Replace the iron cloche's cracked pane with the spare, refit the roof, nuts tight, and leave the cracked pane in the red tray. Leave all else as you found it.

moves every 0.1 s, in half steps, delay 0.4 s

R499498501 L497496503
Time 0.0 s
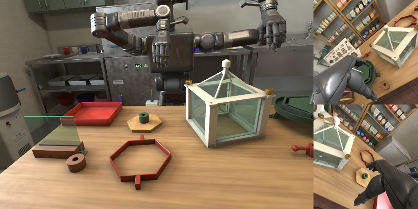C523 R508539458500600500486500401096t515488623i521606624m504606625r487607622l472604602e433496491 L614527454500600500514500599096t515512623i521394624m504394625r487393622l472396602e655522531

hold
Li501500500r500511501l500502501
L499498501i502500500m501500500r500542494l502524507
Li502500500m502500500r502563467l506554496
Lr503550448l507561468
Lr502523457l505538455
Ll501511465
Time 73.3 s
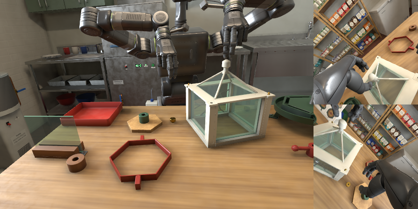C523 R512547435500600500513500401034t515522624i524572625m506571626r490540566l479539559e430492470 L561527414498600494523507597039t514480624i524426626m506427625r490459566l478461560e636487480

L501548501e504514493
L499534501
L499518501
hold
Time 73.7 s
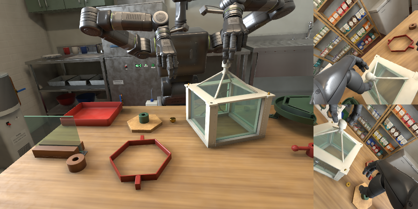C523 R512547435500600500514500401034t515522624i524572625m506571626r490540566l479539559e430492470 L560531414498600493523507597039t514480624i524426626m506427625r490459566l478461560e636488480

hold
hold
Lt501495500i500507500m500505500
Lt501489500i500513500m500511500
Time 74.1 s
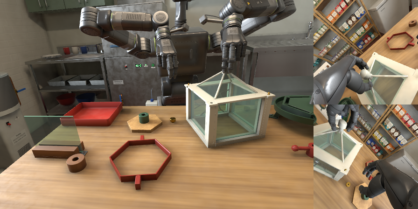C523 R512547435500600500513500401034t515522624i524572625m506571626r490540566l479539559e430492470 L560539414498600494523506597039t514480624i524426626m506427625r490459566l478461560e637491478

Lt500488500i500513499m500512500
Lt500490500i500507499m500505500
Lt500497500i500504500m500505500
Lt500500499i499501500m500501499
Lt501492497i499504499m500504498r500500499l500499498
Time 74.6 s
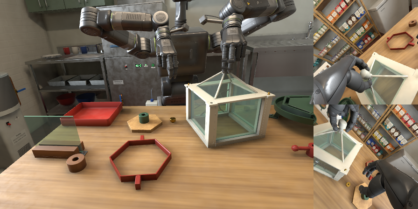C523 R512547435500600500514500401034t515522624i524572625m506571626r490540566l479539559e430492470 L560539414498600494523507597024t515473624i524435626m506434625r490459566l478461560e637491478

Lt502484494i498508497m500507497r500500497l501500497
Lt502479492i498509496m500508496l501499497
Lt502481493r500500497l501499497
L501492501i499510496m500507497r500500497
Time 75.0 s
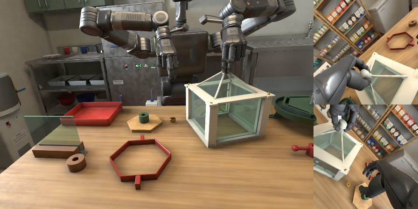C523 R512547435500600500514500401034t515522624i524572625m506571626r490540566l479539559e430492470 L560539414498600494524507597014t515469624i524440625m506440625r490459566l478461560e637491478

L500484503i499510497l500500498
L500474503r500500497l500500498
L500464503l500500498
R498498504 L498460504
L498454504t501482494r500499498l500499498
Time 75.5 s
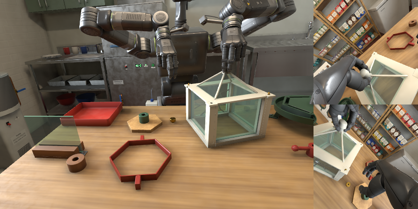C523 R512547435500600500514500401034t515522624i524572625m506571626r490540566l479539559e430492470 L560540414499600494524507597009t515466623i523441624m506442623r490459562l479460555e637491478

L498458504
L497460503499500501500
L498474504m499508496r500499499l500499499
hold
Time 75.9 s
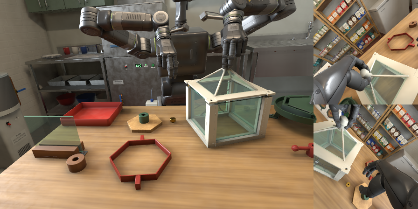C523 R512547435500600500514500401034t515522624i524572625m506571626r490540566l479539559e430492470 L561536414499600494523507597009t515466623i524441625m507443624r490460559l479460553e637490479

hold
Lt502482494i498511496r499499499
hold
Rt500503500i500499500m500496499 L500492500
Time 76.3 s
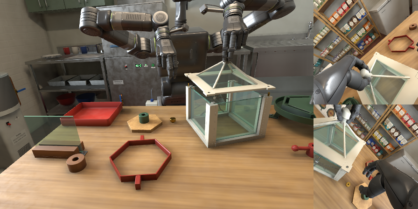C523 R512547435500600500513500401034t515522624i524572625m506571626r490540566l479539559e429492470 L560530414498600493523507597009t515466623i524441625m506443624r490458557l478459551e636488480

Rt500505500i500496500m500494499 L500492497
Rm500495500 L500490492
Rt500504500i500496500 L501490480e489500491
R503498503t499500500i500501500m500501500 L502490470e486500488
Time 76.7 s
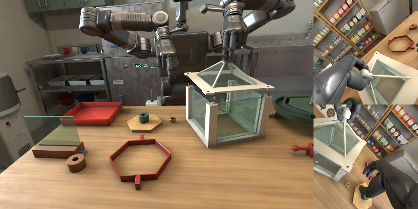C523 R512547435500600500513500401034t515522624i524572625m506571626r490540566l479539559e429492470 L560530414498600493523507597008t515466623i525441625m506444623r490457556l478458551e636488480

R511496503t500505499i499499500m500498499 L503492456e482502484
R528494504t500501500i500499500m500499500 L503492448e480508478
R555494506497498500500t500503500i500499500m500498500 L504492434e473512471
R580492507496496498500t501508498i500496499m500496499r500501498l500500498 L505490427e469512469
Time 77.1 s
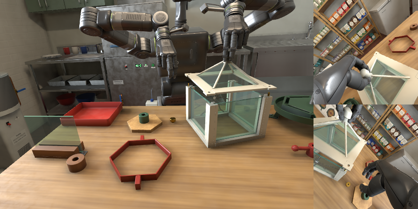C523 R512547435500600500513500401026t515526624i524568625m506566625r490540566l479539559e429492470 L560530412498600493523507597008t515466624i525441625m506444623r489457556l478458551e635488479

R599492509496496498500t500499500i500499500m500501500r500500501l500500501 L505490429e466512469
R609492511496496498500i500499501r500500501l500500501 L504492439e468514472
R614492511493496498500 L502490452e473514476
R611496511493496498500 L501488463e475506482
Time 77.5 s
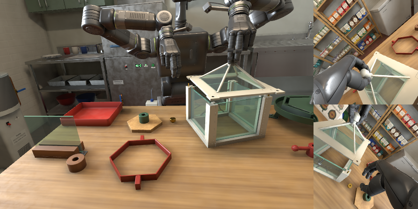C523 R517546435500600499514499401021t515529624i524567625m506565625r490540566l479539559e435490467 L561530400499600494523506597008t515466624i525441625m506444623r489457556l478458551e631490475

R597514511493496498500 L501492477
R580528510493496498500 L501490486
R546536506496496498500
R520530504
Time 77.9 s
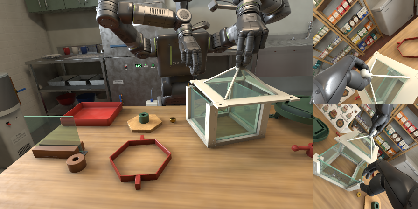C523 R538545436501600496517496402021t515529624i524566626m506565625r490540566l479539560e455484460 L562530387498600494523507597008t515466624i525441625m506444623r489457556l478458551e625492469

R501518501
R497506503499500499500
hold
hold
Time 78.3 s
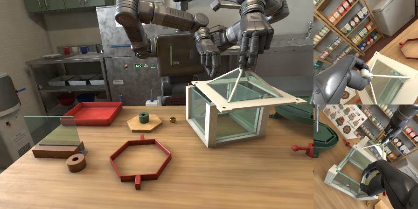C523 R555550437501600492519492402022t515528624i524565626m506565625r490540566l479539560e472485457 L563530383498600493523507597008t515466624i525441625m506444623r489457556l478458551e623493467

hold
hold
R497496503
R496496504 L496490504t503483494i497512496
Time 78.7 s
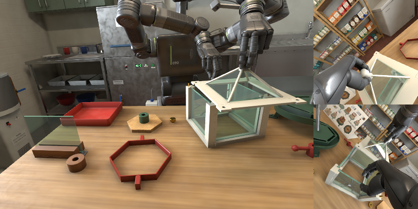C523 R555553437502600492520492402022t515528624i524565626m506565625r490540566l479539560e473486456 L562530383498600493523507597008t515466624i525441625m506444623r489457556l478458551e623493467

hold
L496490504
hold
hold
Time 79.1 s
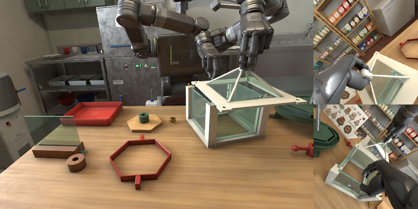C523 R555552437502600492520492402022t515528624i524565626m506565625r490540566l479539560e473486456 L562530383498600493523507597008t515466624i525441625m506444623r489457556l478458551e623493467

R499510501
R499524501
R498542504
R498550504
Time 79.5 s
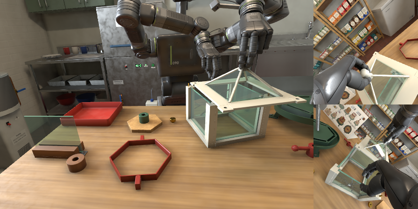C523 R555552437502600492520492402022t515528624i524565626m506565625r490540566l479539560e473486456 L562530383498600493523507597008t516466624i525441625m506445623r489457556l478458551e623493467

R497546503
R497534503
R497518503
Lt501484494i497512495m500505497
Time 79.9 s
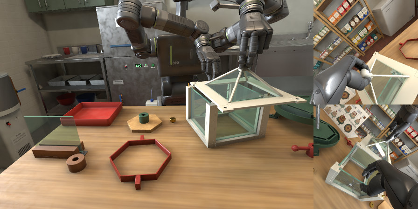C523 R555557437502600492520492402022t515528624i524565626m506565625r490540566l479539560e474488454 L562530383498600493523507597008t516466624i525441625m506445623r489457556l478458551e623493467

hold
hold
Rt500504500i500494499m500496500
hold
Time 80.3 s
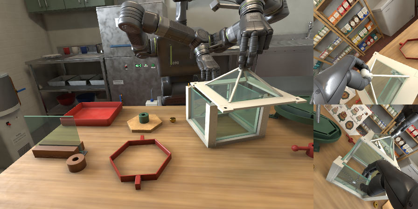C523 R555565437502600492520492402022t515528624i524565626m506565625r490540566l479539560e475492452 L562530383498600493523507597008t516466624i525441625m506445623r489457556l478458551e623493467

Rt500504500i500494500m500495500
Rt500503500i500496500m500495500
Rt500503500i500496500m500496500
Rt500503500i500495500m500495500
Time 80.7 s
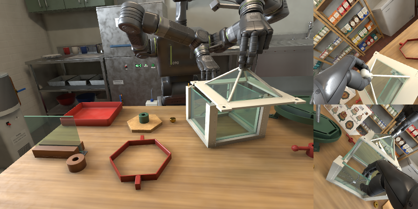C523 R555565437502600492520492402020t515529624i524564626m506565625r490540566l479539560e475492452 L562530383498600493523507597008t515466624i524441625m506445623r489457556l478458551e623493467

Rt500503500i500496500m500495500
Rt500504500i500495500m500495500
Ri500496500m500495500
Rt500501500i500499500m500499500
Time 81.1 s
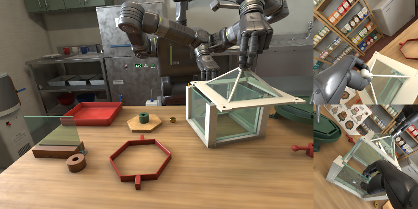C523 R555565437502600492520492402009t515534624i524557625m506558625r490540566l479539560e475492452 L562530383498600493523507597008t515466623i524441625m506445623r489457556l478458551e623493467

Rt502523490i497489495m499490494r500500498l500500499
Rt506543474i494479488m498480486r500500497l500500497
Rt510553457i492471481m497473479r500500497
Rt510551459r500500497l501501497
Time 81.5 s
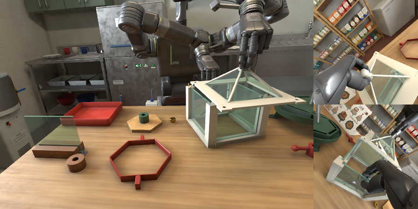C523 R555565437502600492520492402001t515536624i524553626m506553626r490540566l479539560e475492452 L562530383498600493523507597008t515466623i524441625m506445623r489457556l478458551e623493467

R498490504t510551459i492470482m497472480r500500497
R498478504i492470481r500500497l501501498e497484508
R500456503r500500497l500500498
R499434501
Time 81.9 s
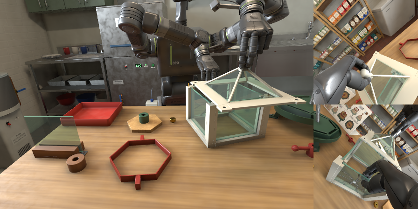C523 R555565437502600492520492402000t515539623i524552625m506552625r490540564l479539558e475492452 L562530383498600493523507597008t515466623i524441625m506445623r489457556l478458551e623493467

R497418503m497472479r500501497l500500498
R497414503
R498414504l500501498
R498414504r499501499
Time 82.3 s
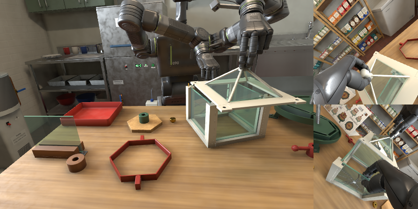C523 R555563437502600492520491402000t515540623i523552625m506552625r490540561l479541555e475489454 L562530383498600493523507597008t515466623i524441625m506445623r489457556l478458551e623493467

R498414504
R497416503
R490416504r500501499l500501499
R476420503497502500500
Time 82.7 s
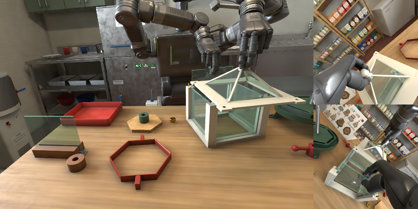C523 R555546437502600492520491402000t515540623i524552625m506552625r490541557l479541552e472483458 L562530383498600493523507597008t515466623i524441625m506445623r489457556l478458551e623493467

R447434505497504500500e451480527
R415460508496506498500e423490528
R391480509496506498500
R381492510496506501500
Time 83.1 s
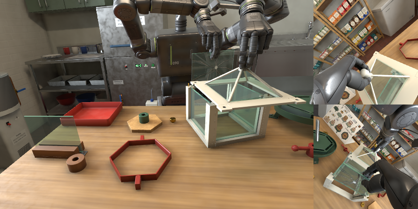C523 R555532437502600492520491402000t515540623i524552625m506552625r490542557l478541552e469477462 L562530383498600493523507597008t515466623i524441625m506445623r489457556l478458551e623493467

R382496509496506501500
R385496509496506501500
R385496509497506500500e395536546
R386496510497506500500e399540553
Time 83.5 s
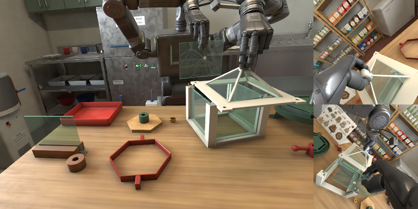C523 R540521438502599489516489402000t515540623i524552625m506552625r490542556l478542551e455475468 L562530383498600493523507597008t515466623i524441625m506445623r489457556l478458551e623493467

R386496510496506501500
R386498510496506501500
R385496509496506501500
R385496509497508500500
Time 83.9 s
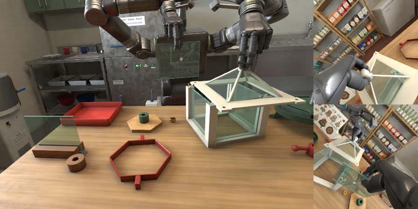C523 R517521439502599486512486402000t515540623i524552625m506552625r490542556l478542551e433481475 L562530383498600493523507597008t515466623i524441625m506445623r489457556l478458551e623493467

R386496510497508500500
R389496510496506501500
R388496509496506501500
R388496509496506501500
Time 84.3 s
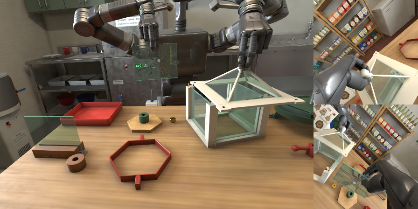C523 R494521440501599483508483402000t515540623i524552625m506552625r490542556l478542551e414493487 L562530383499600493523507597008t515466623i524441625m506445623r489457556l478458551e623493467

R386496510496506501500
R386496510496506501500
R388496509496506501500
R388496509497506500500
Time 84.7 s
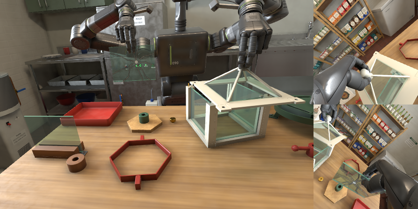C523 R471521442500598481504481402000t515540623i524552625m506552625r490542556l478542551e401509502 L562530383499600493523507597008t515466623i524441625m506445623r489457556l478458551e623493467

R389500510496506501500
R389506510496506501500e501558551
R396524509496508501500
R406546508494508500500
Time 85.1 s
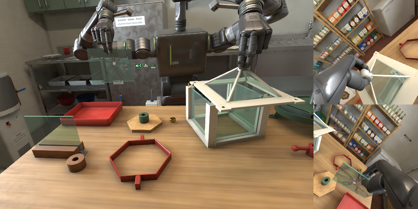C523 R450521443500598478500478402000t515540623i524552625m506552625r490542556l478542551e396524516 L562530383499600493523507597008t515466623i524441625m506445623r489457556l478458551e623493467

R428572507494508500500
R452590507494508500500e519564570
R476598506496508501500e522558564 Lt501484494i497512495m500506496
R493596504496506501500e523550560
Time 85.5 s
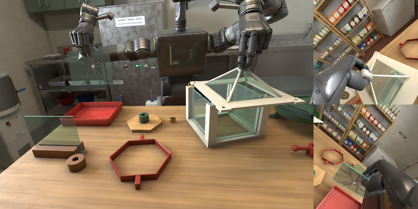C523 R428523444499597476496476403000t515540623i524552625m506552625r490542556l478542551e396536527 L562530383499600493523507597008t515466623i524441625m506445623r489457556l478458551e623493467

R500578503496504501500e521536546
R503554503e516524532
R503528503t509550460r500501500
R503508503
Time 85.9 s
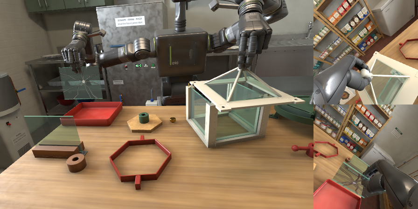C523 R413541444498596473490473404000t515540623i524552625m506552625r490542556l478542551e399549541 L562530383499600493523507597008t515466623i524441625m506445623r489457556l478458551e623493467

hold
hold
hold
hold
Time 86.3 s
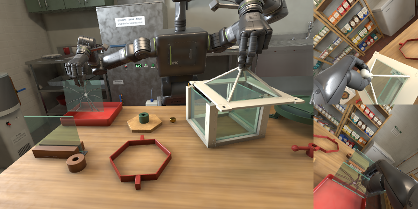C523 R413554444497596471489471405000t515540623i524552625m506552625r490542556l478542551e403554548 L562530383499600493523507597009t515466623i524442625m506445622r489457556l478458551e623493467

hold
R504494504
hold
R504494504
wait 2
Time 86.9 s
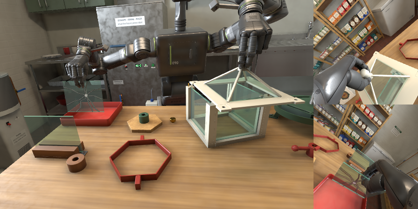C523 R413554444497596471489471405000t515540623i524552625m506552625r490543556l478542551e403554548 L562530383499600493523507597009t515466623i523442625m506445622r489457556l478458551e623493467

R500506503496502501500
R500520503492502500500t509550461i491469480 Lt500484495m499506497
R500536506487500501500
R498546504484498501500e530538538
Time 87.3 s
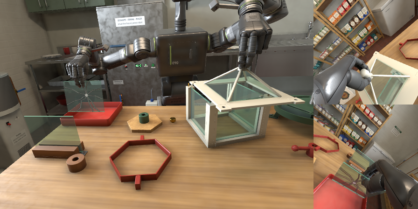C523 R414554445497596471489471405000t515540623i524552625m506552625r490543556l478542551e403554548 L562530383499600493523507597009t515466623i523442625m506445622r489457556l478458551e623493467

R500544503487500501500e526532536
R501534501489500500500e519516529
R501522501490500501500e512500524
R501518501e508498520
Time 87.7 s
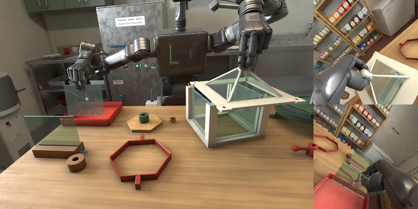C523 R413558444496594467488467406000t515540623i524551625m506552625r490543556l478542551e405557552 L562530383499600493523507597009t514467623i523442625m505445622r489457556l478458551e623493467

R501516499493500501500e505494514
R500514500e502492511
R500508500496500501500e501494507
hold
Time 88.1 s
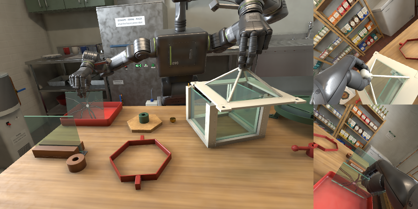C523 R413567444496591459489459410000t515540623i524551625m506552625r490543556l478542551e409561559 L562530383499600493523507597009t514467624i523442625m505445622r489457556l478458551e623493467

hold
R500502503
hold
R501504504t504530485i495483492m499484491
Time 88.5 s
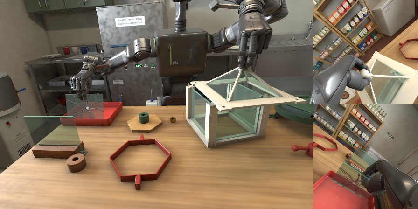C523 R413569443495590456489456411000t515540623i524551625m506552625r490543556l478542551e410560561 L562530383499600493523507597009t514467624i523442625m505445622r489457556l478458551e623493467

R501506507503500500500t499500500i500499500m500499500e498490507
R502510514t500499500i499501500m500501500e499478514
R503514521504502499500t500499500i499501500m501501500e502472526
R503518530504502499500t500500499i499502499m500502499e507468534
R506520536506500500500t500499499i500503499m500502499e509464533
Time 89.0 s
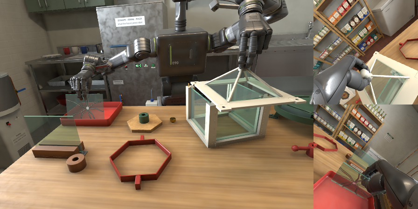C523 R413569443495589455489455411000t515540623i524552625m506552625r490543556l478542551e410559561 L562530383499600493523507597009t514467624i523442625m505445622r489457556l478458551e622493467

R506520536506500500500t500493500i501511500m500510500r500498503l501498502e509462536
R506524533506500500500t500485501i500515501m500514501r500497504l500499502e507462531
R505524528t500482501i500514501m500514501r500498506l500499504e508460526
R505528526504500499500t500485500i499508500r500500504l500499503e504458519
